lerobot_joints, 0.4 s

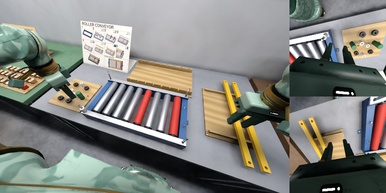R joints 140 56 -126 129 131 -90 92, 401 -244 155, 1 0 -100, 0 100 0, 33. L joints 90 97 -73 130 133 -115 47, 339 418 143, 0 0 -100, 42 91 0, 33. Torso joints 250. Base. Head 17 52. Camera 176 22 470, 59 18 -78, 30 -95 0
{"right_j1.pos": 140.1, "right_j2.pos": 55.6, "right_j3.pos": -125.8, "right_j4.pos": 129.2, "right_j5.pos": 130.8, "right_j6.pos": -89.6, "right_j7.pos": 91.6, "right_grip.pos": 30, "left_j1.pos": 90.0, "left_j2.pos": 96.7, "left_j3.pos": -72.6, "left_j4.pos": 130.3, "left_j5.pos": 133.0, "left_j6.pos": -114.7, "left_j7.pos": 47.2, "left_grip.pos": 30, "t1.pos": 250.5, "forward.pos": 0.0, "left.pos": 0.0, "turn_left.pos": 0.0, "pan.pos": 17.3, "tilt.pos": 51.7}

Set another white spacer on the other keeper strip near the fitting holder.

{"right_j1.pos": 140.1, "right_j2.pos": 55.6, "right_j3.pos": -125.8, "right_j4.pos": 129.2, "right_j5.pos": 130.9, "right_j6.pos": -89.7, "right_j7.pos": 91.6, "right_grip.pos": 30, "left_j1.pos": 91.4, "left_j2.pos": 93.7, "left_j3.pos": -81.7, "left_j4.pos": 108.5, "left_j5.pos": 123.9, "left_j6.pos": -106.6, "left_j7.pos": 15.9, "left_grip.pos": 30, "t1.pos": 250.2, "forward.pos": -0.1, "left.pos": 0.0, "turn_left.pos": 0.0, "pan.pos": 17.2, "tilt.pos": 51.7}
